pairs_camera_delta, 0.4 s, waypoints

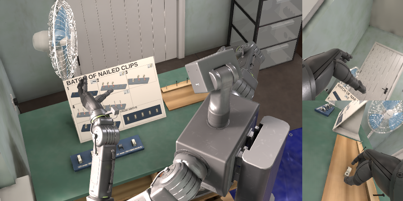R 254 -65 2147, 2 83 56, -99 -5 10, 26, tips 12 12 104, 13 66 105, 5 37 62, -9 34 55, -18 33 50. L -182 -53 1483, 25 -67 70, 91 42 7, 81, tips 13 10 103, 18 -89 104, 3 -89 105, -11 -90 102, -24 -88 86. Base. Camera 1550, -4 -69 -72

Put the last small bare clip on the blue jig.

R: position x=+1 y=+6 z=+6 rotation rx=+0.3 ry=+0.2 rz=-0.1 thumb thumb_x=+0 thumb_y=+0 thumb_z=+0 middle middle_x=+0 middle_y=+0 middle_z=+0 ring ring_x=+0 ring_y=+0 ring_z=+0 little little_x=+0 little_y=+0 little_z=-1 | L: position x=+0 y=+0 z=+0 rotation rx=+0.1 ry=+0.0 rz=+0.0 | base forward=+0 left=+0 turn_left=+0.0
